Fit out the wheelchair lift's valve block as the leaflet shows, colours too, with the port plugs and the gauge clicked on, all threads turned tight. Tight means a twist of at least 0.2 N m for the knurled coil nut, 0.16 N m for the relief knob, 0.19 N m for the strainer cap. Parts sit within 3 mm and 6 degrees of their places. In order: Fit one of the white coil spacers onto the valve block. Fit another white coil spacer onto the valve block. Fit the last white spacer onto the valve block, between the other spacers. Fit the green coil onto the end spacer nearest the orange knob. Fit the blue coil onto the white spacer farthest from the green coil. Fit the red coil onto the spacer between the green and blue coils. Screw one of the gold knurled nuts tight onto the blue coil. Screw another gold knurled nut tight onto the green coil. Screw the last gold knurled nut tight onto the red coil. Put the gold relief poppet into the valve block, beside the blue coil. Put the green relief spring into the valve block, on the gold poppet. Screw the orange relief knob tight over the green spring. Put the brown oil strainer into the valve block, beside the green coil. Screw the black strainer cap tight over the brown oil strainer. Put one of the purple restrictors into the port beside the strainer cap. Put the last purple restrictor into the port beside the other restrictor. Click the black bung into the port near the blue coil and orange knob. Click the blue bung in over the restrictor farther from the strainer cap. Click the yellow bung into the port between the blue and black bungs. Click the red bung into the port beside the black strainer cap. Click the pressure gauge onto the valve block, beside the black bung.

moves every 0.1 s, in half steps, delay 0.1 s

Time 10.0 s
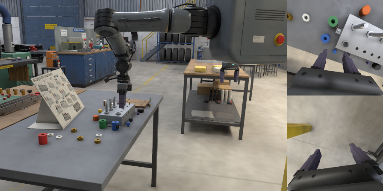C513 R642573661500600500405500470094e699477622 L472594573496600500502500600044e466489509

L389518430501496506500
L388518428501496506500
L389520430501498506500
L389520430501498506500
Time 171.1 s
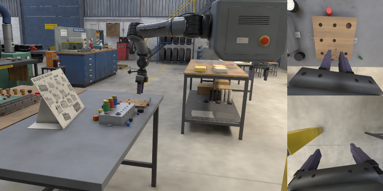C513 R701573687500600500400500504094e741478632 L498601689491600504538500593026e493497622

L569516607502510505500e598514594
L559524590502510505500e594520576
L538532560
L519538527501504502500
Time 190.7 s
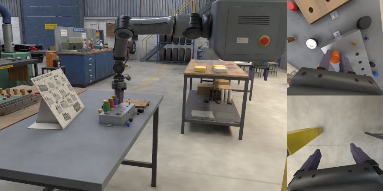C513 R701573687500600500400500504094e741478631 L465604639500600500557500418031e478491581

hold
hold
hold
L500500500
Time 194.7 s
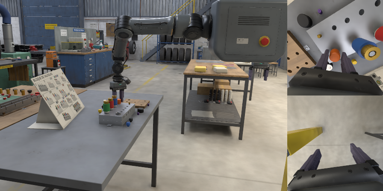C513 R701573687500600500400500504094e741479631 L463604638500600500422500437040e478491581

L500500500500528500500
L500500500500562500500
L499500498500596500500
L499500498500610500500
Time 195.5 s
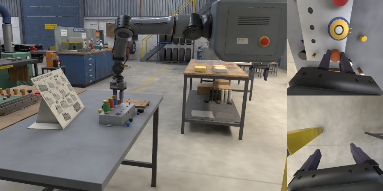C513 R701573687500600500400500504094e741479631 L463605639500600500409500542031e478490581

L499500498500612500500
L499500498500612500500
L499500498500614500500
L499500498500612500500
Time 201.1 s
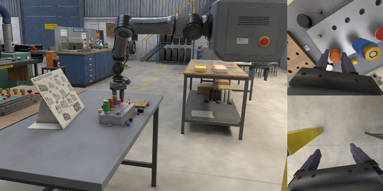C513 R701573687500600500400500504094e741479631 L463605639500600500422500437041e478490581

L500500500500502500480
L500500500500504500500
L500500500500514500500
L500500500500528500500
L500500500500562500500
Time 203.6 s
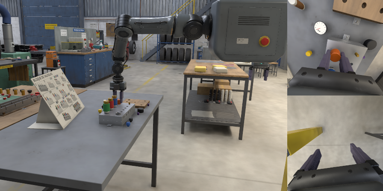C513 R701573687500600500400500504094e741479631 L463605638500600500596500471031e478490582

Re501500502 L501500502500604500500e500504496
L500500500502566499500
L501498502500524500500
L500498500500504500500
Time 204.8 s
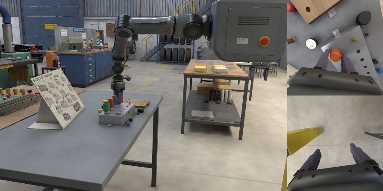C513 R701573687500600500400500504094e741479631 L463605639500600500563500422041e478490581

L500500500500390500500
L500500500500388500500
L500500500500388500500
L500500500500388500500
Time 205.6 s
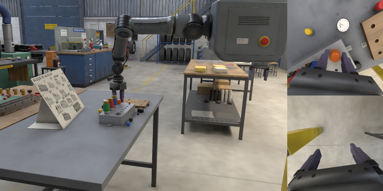C513 R701573687500600500400500504094e741479631 L463605639500600500574500567041e478490581

L500500500498386501500
L500500500498388501500
L500498500500388500500
L500498500500388500500
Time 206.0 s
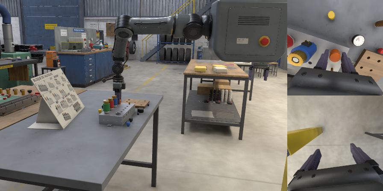C513 R701573687500600500400500504094e741479631 L463605639500600500507500600041e478490582

L500500500500388500500
L500500500500388500500
L499500498500388500500
L500500500500388500500
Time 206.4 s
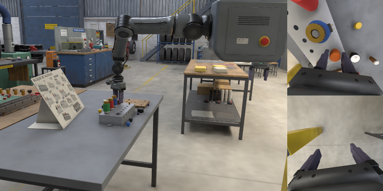C513 R701573687500600500400500504094e741479631 L463605639500600500423500563041e478490581

L500500500500388500500
L501500502500386500500
L500500500500388500500
L500500500500396500500
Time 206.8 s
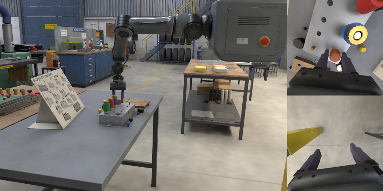C513 R701573687500600500400500504094e741479631 L463605639500600500402500483041e478490581

L500500500500434500500
hold
hold
L500500500500500500500
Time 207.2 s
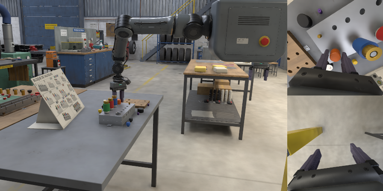C513 R701573687500600500400500504094e741479631 L463605639500600500422500437041e478490581

hold
L500500500500500500480
L500500500500502500500
L499500498500506500500
L499500498500514500500
L500500500500528500500
L501500502500562500500
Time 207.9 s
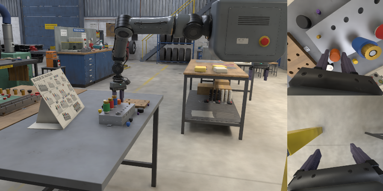C513 R701573687500600500400500504094e741479631 L463605638500600500419500441033e478490581

L500500500500596500500
L500500500500610500500
L500500500500612500500
L500500500500612500500
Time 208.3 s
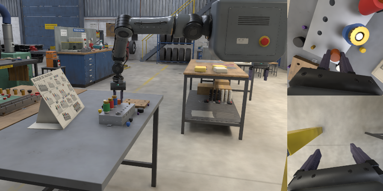C513 R701573687500600500400500504094e741479631 L463605639500600500400500501031e478490581

L500500500500614500500
L500500500500612500500
L500500500500612500500
L498500501500614500500
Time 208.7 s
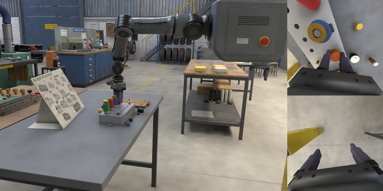C513 R701573687500600500400500504094e741479631 L463605639500600500435500576031e478490582

L498500501500614500500
L498500501500612500500
L498500501500612500500
L498500501500612500500
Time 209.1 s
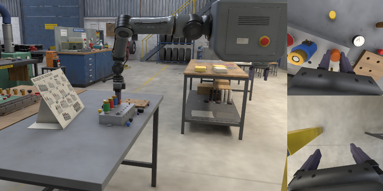C513 R701573687500600500400500504094e741479631 L463605638500600500515500599031e478490582

L498500501500612500500
L498500501500612500500
L498500501500614500500
L498500501500614500500
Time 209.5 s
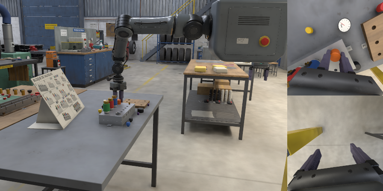C513 R701573687500600500400500504094e741479631 L463605638500600500584500554031e478490582

L498500501500612500500
L498500501500612500500
L498500501500608500500
L500500500500496500500
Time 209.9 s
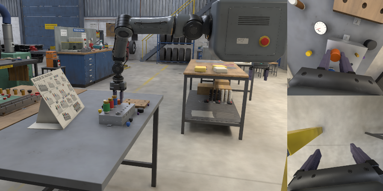C513 R701573687500600500400500504094e741479631 L463605638500600500596500472031e478490582

hold
hold
hold
hold
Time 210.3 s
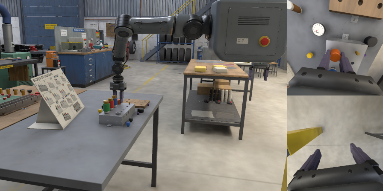C513 R701573687500600500400500504094e741479631 L463605638500600500596500473031e478490582

L498500501500532500500
L498500501500564500500
L498500501500574500500
L497500499500570500500
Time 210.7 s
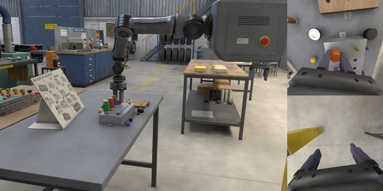C513 R701573687500600500400500504094e741479631 L463605639500600500584500446032e478490582

L497500499500560500500
L498500501500548500500
L498500501500530500500
hold
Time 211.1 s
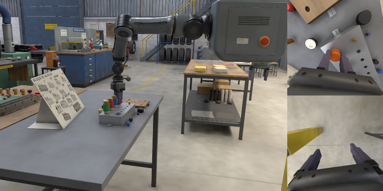C513 R701573687500600500400500504094e741479631 L463605638500600500557500418031e478490582

hold
L498500501500502500510
L499500503500502500509
hold
hold
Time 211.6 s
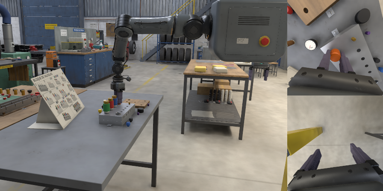C513 R701573687500600500400500504094e741479631 L463605638500600500556500417033e478490582

L501496497
L501472497
L498446501502496499500
L493436514503476497500
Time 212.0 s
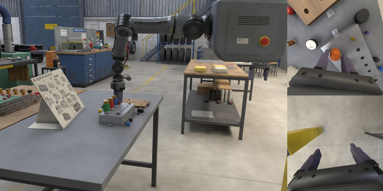C513 R701573687500600500400500504094e741479631 L463603638500600500555500417040e478488582

L484444527506452493500
L472466550509432491500
L461488568512418492500
L454504578515412493500
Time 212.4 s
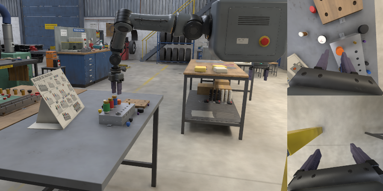C513 R701573687500600500400500504094e741479631 L459591645503600505579501439040e478484581

L452512577515412495500
L451518575515412500500
L451522575516412501500
L450528573515412504500
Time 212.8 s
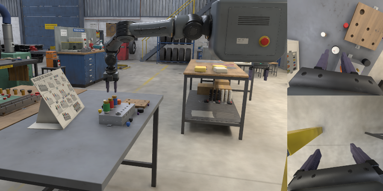C513 R701573687500600500400500504094e741479631 L449593662500599517600500502040e479498588

L453534565514418507500
L465538544510438508500
L480538524506460508500
L491534509502480505500
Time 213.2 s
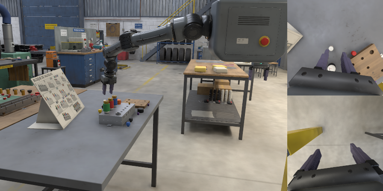C513 R701573687500600500400500504094e741479631 L440600675485596523582499557040e483510598

L495530502
L498518501
hold
L500502500
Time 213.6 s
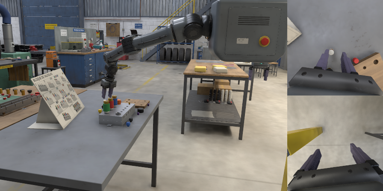C513 R701573687500600500400500504094e741479631 L439606676481596522576500565040e485514600

hold
hold
hold
L489504490500500500493
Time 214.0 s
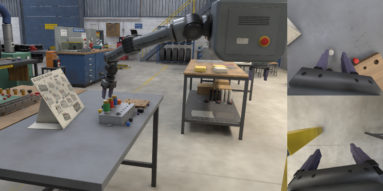C513 R701573687500600500400500504094e741479631 L439607676481596522576500564040e486514600

L480510481
L484518485
L494526496
L501524502
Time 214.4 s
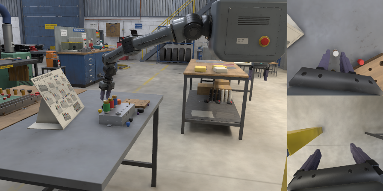C513 R701573687500600500400500504094e741479631 L436610674481596522576500564033e486515600

L500518500
L499510498
hold
L500500500
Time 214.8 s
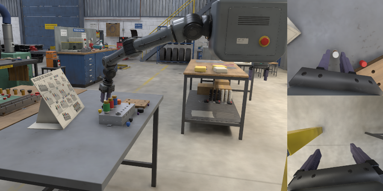C513 R701573687500600500400500504094e741479631 L436613674481596522576500564033e487517602

hold
hold
L500500500500500500480
hold
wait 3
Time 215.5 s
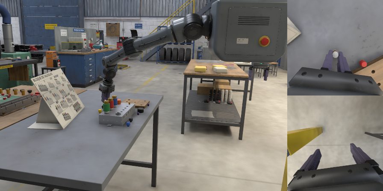C513 R701573687500600500400500504094e741479631 L436613674481596522576500564019e487517601

hold
L500484500
L501454497
L502420490
L505392478
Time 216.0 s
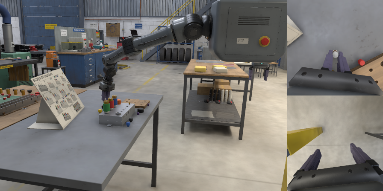C513 R701573687500600500400500504094e741479631 L436609674480596522576501564019e485514599

L512386459
L524394436
L536418411e488338422
L545448391e508340426
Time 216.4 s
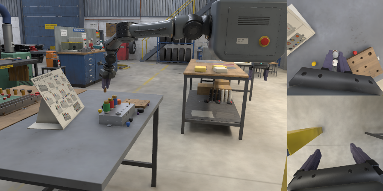C513 R701573687500600500400500504094e741479631 L439585665480595523576501565019e478492585

L548472379e522364428
L550486374e529392434
L548490375e534412434
L548492375
